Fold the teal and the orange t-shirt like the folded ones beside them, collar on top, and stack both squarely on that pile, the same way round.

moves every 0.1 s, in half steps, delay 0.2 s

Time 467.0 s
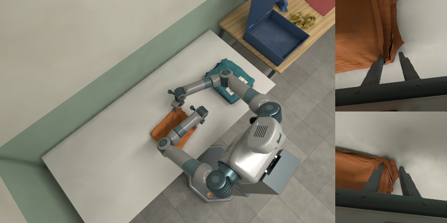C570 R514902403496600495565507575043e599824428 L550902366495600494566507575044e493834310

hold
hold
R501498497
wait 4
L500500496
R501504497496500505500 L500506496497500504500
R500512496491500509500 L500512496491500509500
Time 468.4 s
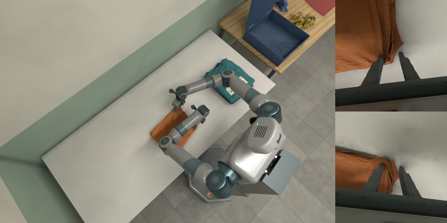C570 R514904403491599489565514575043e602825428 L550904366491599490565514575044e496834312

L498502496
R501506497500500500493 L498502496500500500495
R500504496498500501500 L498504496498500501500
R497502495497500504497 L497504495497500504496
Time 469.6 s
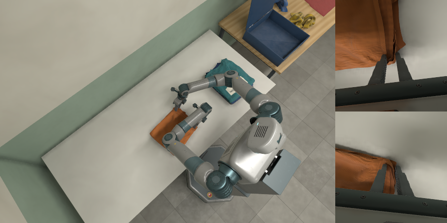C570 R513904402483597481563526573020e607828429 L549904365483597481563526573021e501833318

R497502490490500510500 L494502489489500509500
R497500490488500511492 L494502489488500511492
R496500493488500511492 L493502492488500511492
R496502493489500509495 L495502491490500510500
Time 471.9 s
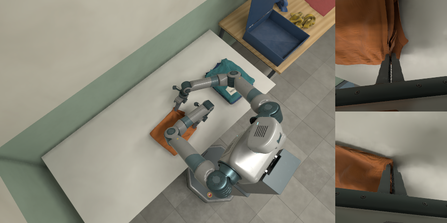C570 R511901399473591469560541569006e613829429 L546901362473591470560540569004e503826325

R486464483 L489464483e471434518
R487464484 L489466483e475434516
R491470487 L490472485e480444513
R494478489 L493480488e485456510
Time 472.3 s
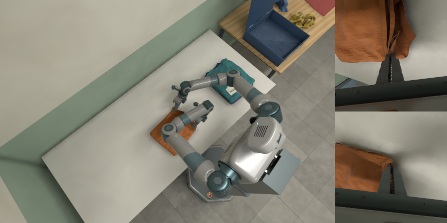C570 R509896397473591470560541569005e611828430 L544896360473591470560540569004e498816328

L496488493e492472507
hold
hold
hold
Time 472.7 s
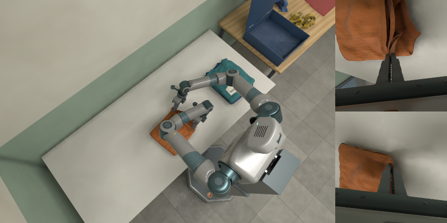C570 R507892395473591469560541569005e609826430 L543892358473591470560540569004e495808330

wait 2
R501500497 L502498499502500499500
R503502501 L503498501504500495500
R505508504 L506500503509500491500
R508514507 L508504507514500488500
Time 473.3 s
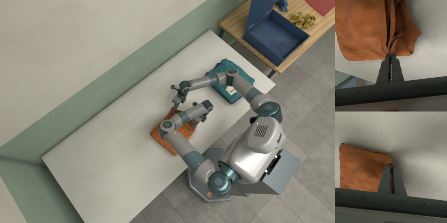C570 R507892395473591469560541569005e609826430 L543892358473591470560541569004e495807330

R508520507 L509508509517500486500
R511524508 L509510509520500482500
R512524509 L508514507520500482500
R512524509 L507516505522500481500
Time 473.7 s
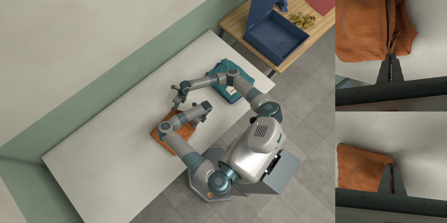C570 R508894396473591469560541569005e610827430 L544892360478595476562533571004e492808328

R512524509 L505520504520500482500
R510524510 L503524501516500484500
R509524509 L502528499514500488500
R508522507 L501530497512500489500
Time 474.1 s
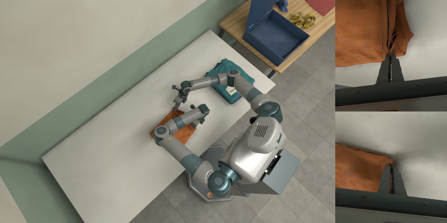C570 R510898398473591469560541569005e612828430 L545895361487598485564520574004e486811321

R507518505 L501526497
R506512503 L501518497506500494500
L501510497
hold
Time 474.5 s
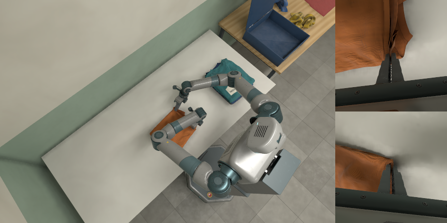C570 R511902400473591469560541569006e614830429 L545900361494600493565509575004e483814315

hold
hold
hold
hold
hold
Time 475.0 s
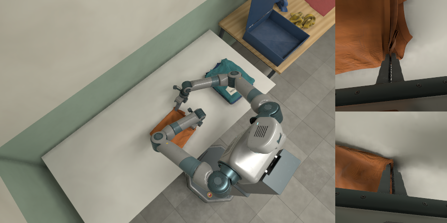C570 R512903400473591469560541569006e614830429 L545901361496600494566507575004e483815314

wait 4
L495500503
L492500507500500500511
L494500510
L501500511501500502514
L509500511499500503500
L513500511499500503514
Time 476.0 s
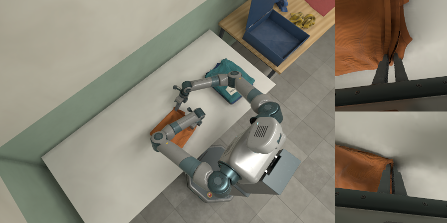C570 R512903400473591469560541569006e614830429 L544902362496600494566507575015e483815314

L514500513
L515500515498500501512e517496523
L514502513498500501500
L511502512497500504500
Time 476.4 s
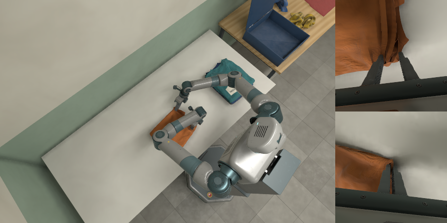C570 R512903400473591469560541569006e614830429 L546902364494600494565508575042e485816317

L508502507
hold
hold
hold
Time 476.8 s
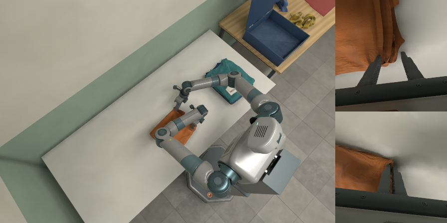C570 R512903400473591469560541569006e614830429 L548902367493599492565511575054e488815320

hold
L502500499
L502504499
L501506497
hold
L501504497
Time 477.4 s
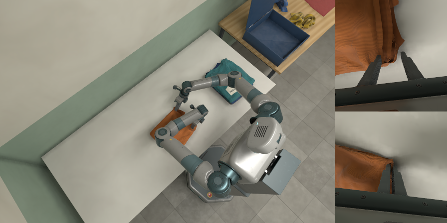C570 R512903400473591469560541569006e614830429 L548903367493599492565511575054e489815321

hold
hold
hold
hold
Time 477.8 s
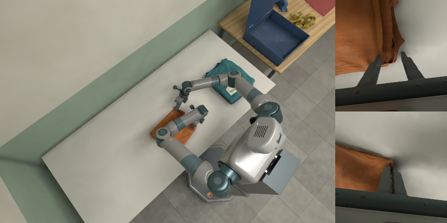C570 R512903400473591469560541569006e614830429 L548904367493599492565511575054e489816321

L499500498
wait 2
L501500497
L501502497498500501500
L501504497496500502500
L501506497491500505500
L501504497490500508500
hold
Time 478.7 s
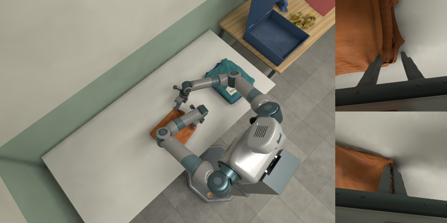C570 R512903400473591469560541569006e614830429 L548904367492599491565512575054e490816321

L498500496497500504495
L497502495498500501500
L496502493496500502495
L495502491
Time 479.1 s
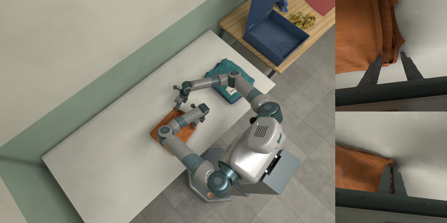C570 R512903400473591469560541569006e614830429 L548904367489598487565517574050e492816324

L495502491496500505493
L493502492496500505500
L495502491496500505496
L493502492496500505500
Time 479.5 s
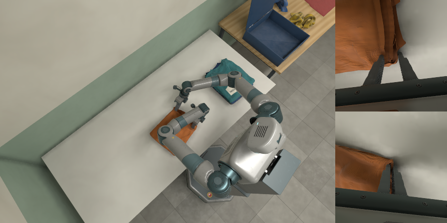C570 R512903400473591469560541569006e614830429 L547904366487598485564520574038e493816324

L495502491494500506494
L492502490494500506500
L495502491492500507495
L492502490492500507500
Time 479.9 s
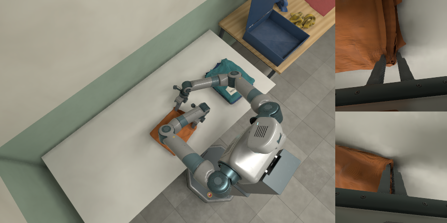C570 R512903400473591469560541569006e614830429 L547904366485597483564523574030e494815326

L492502490490500508495
L492502490490500510500
L495502491490500510494
L494500489490500508500
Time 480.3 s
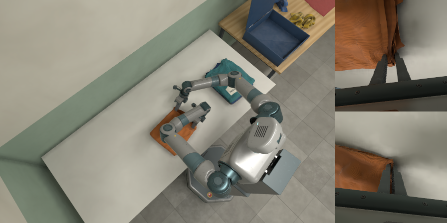C570 R512903400473591469560541569006e614830429 L546904365481596478562529572021e496815328

L494502489494500506492
L494502489496500502492
L495502491498500501495
L496502493498500501495
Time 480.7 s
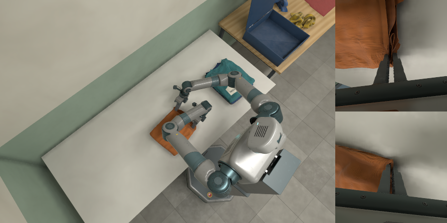C570 R512903400473591469560541569006e614830429 L545904364477593473561536571011e499815330

hold
hold
hold
hold
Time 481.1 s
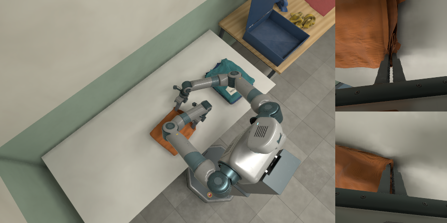C570 R512903400473591469560541569006e614830429 L545903363476593472561537570008e499815330

hold
R498496496 L497502495
R497492495 L496496493
R495484491 L494488489
R491476487 L492478486
R490468485 L490472485
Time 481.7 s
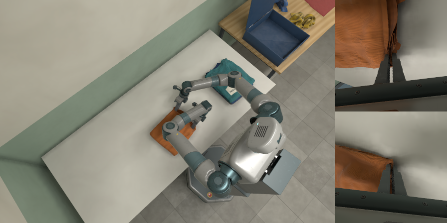C570 R512903400473591469560541569006e614830429 L545903363476593472561537570008e499815330

R489464483 L490468485
R488464482 L490464485
R488464482 L491464487
R489466483 L491464487
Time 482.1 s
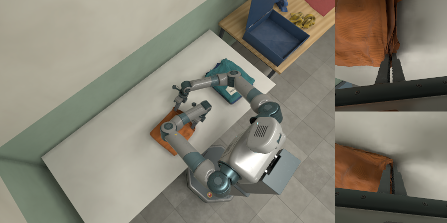C570 R510899399473591470560541569006e612829430 L544900362476593472561537570007e496813329

R487466484 L491466487
R491472487 L491470489
R492480490 L494478489
R496488493
